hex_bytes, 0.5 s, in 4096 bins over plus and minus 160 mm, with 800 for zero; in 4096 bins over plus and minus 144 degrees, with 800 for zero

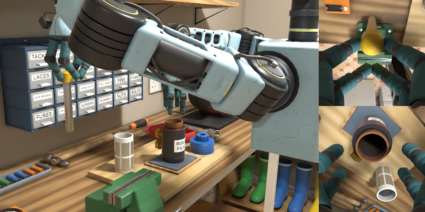R 49 268 1064, 0 100 0, 12 0 -99, 71, tips 18 -42 131, 19 45 131, -19 44 131, -19 -45 132. L -194 125 782, 0 100 1, 54 -1 84, 22, tips 19 19 131, 19 -19 131, -19 -6 127, -19 6 127. Base. Camera 474, 0 24 97, 100 -1 0

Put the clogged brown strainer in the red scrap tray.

8018019D57FC7FD8008838018217FA8007D77FA8007D77FA8008297FA800800800800800800F07800800800800800800800800800800800800800800800
